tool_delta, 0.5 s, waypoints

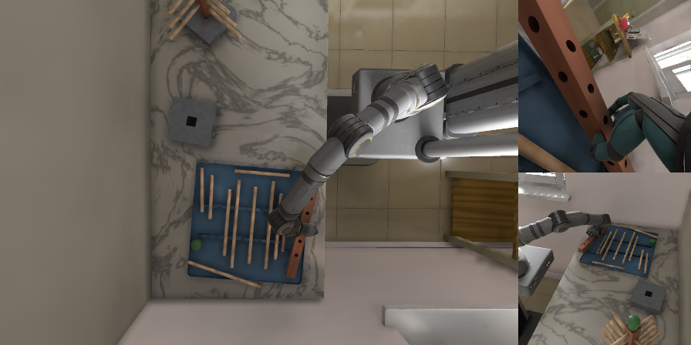R 179 1057 -241, -7 95 -30, 97 -1 -23, 17, tips 14 18 91, 15 58 92, 5 37 57. Base. Camera 1106, 3 100 -3, 100 -3 0

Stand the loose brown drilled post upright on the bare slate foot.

R507496423509517535485t501509497i501491496m500500496
